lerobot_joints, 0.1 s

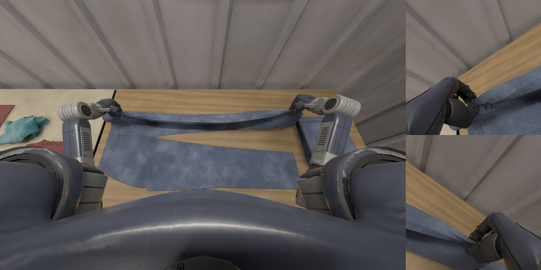R joints 81 32 -56 93 37 -71 -15, 475 -439 972, 4 -1 -100, 100 -9 4, 1, tips 15 34 125, 20 50 126, 5 51 126, -13 47 122, -27 49 109. L joints 90 33 -71 93 37 -64 -8, 468 429 946, 4 0 -100, -99 -12 -4, 0, tips 17 -46 120, 21 -61 126, 5 -58 125, -13 -53 122, -28 -55 110. Torso joints 699. Base. Head 0 66. Camera 92 0 1537, 41 0 -91, 0 -100 0
{"right_j1.pos": 81.2, "right_j2.pos": 31.7, "right_j3.pos": -56.2, "right_j4.pos": 92.7, "right_j5.pos": 37.2, "right_j6.pos": -71.1, "right_j7.pos": -14.8, "right_grip.pos": 1, "right_thumb_x.pos": 15.1, "right_thumb_y.pos": 34.4, "right_thumb_z.pos": 125.0, "right_index_x.pos": 20.1, "right_index_y.pos": 50.4, "right_index_z.pos": 125.6, "right_middle_x.pos": 5.2, "right_middle_y.pos": 50.5, "right_middle_z.pos": 125.9, "right_ring_x.pos": -12.6, "right_ring_y.pos": 47.1, "right_ring_z.pos": 121.7, "right_little_x.pos": -27.2, "right_little_y.pos": 48.9, "right_little_z.pos": 109.3, "left_j1.pos": 89.6, "left_j2.pos": 33.4, "left_j3.pos": -70.9, "left_j4.pos": 93.2, "left_j5.pos": 37.2, "left_j6.pos": -64.2, "left_j7.pos": -7.5, "left_grip.pos": 0, "left_thumb_x.pos": 17.3, "left_thumb_y.pos": -45.8, "left_thumb_z.pos": 120.2, "left_index_x.pos": 20.9, "left_index_y.pos": -61.5, "left_index_z.pos": 125.9, "left_middle_x.pos": 4.6, "left_middle_y.pos": -58.3, "left_middle_z.pos": 125.5, "left_ring_x.pos": -12.7, "left_ring_y.pos": -52.9, "left_ring_z.pos": 121.8, "left_little_x.pos": -27.7, "left_little_y.pos": -54.7, "left_little_z.pos": 109.6, "t1.pos": 698.8, "forward.pos": 0.0, "left.pos": 0.0, "turn_left.pos": 0.0, "pan.pos": 0.1, "tilt.pos": 65.9}

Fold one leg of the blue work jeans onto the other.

{"right_j1.pos": 82.3, "right_j2.pos": 31.2, "right_j3.pos": -56.0, "right_j4.pos": 93.5, "right_j5.pos": 37.9, "right_j6.pos": -71.5, "right_j7.pos": -16.1, "right_grip.pos": 0, "right_thumb_x.pos": 19.4, "right_thumb_y.pos": 70.1, "right_thumb_z.pos": 108.4, "right_index_x.pos": 19.3, "right_index_y.pos": 30.7, "right_index_z.pos": 116.7, "right_middle_x.pos": 5.3, "right_middle_y.pos": 40.2, "right_middle_z.pos": 120.9, "right_ring_x.pos": -12.4, "right_ring_y.pos": 47.0, "right_ring_z.pos": 121.1, "right_little_x.pos": -27.0, "right_little_y.pos": 49.5, "right_little_z.pos": 109.2, "left_j1.pos": 90.3, "left_j2.pos": 33.6, "left_j3.pos": -70.8, "left_j4.pos": 93.6, "left_j5.pos": 38.0, "left_j6.pos": -64.7, "left_j7.pos": -8.5, "left_grip.pos": 0, "left_thumb_x.pos": 18.3, "left_thumb_y.pos": -64.8, "left_thumb_z.pos": 110.2, "left_index_x.pos": 19.9, "left_index_y.pos": -41.4, "left_index_z.pos": 117.9, "left_middle_x.pos": 4.4, "left_middle_y.pos": -49.9, "left_middle_z.pos": 121.0, "left_ring_x.pos": -12.6, "left_ring_y.pos": -52.3, "left_ring_z.pos": 121.2, "left_little_x.pos": -27.8, "left_little_y.pos": -54.6, "left_little_z.pos": 109.6, "t1.pos": 698.8, "forward.pos": 0.1, "left.pos": 0.0, "turn_left.pos": 0.0, "pan.pos": 0.1, "tilt.pos": 65.8}
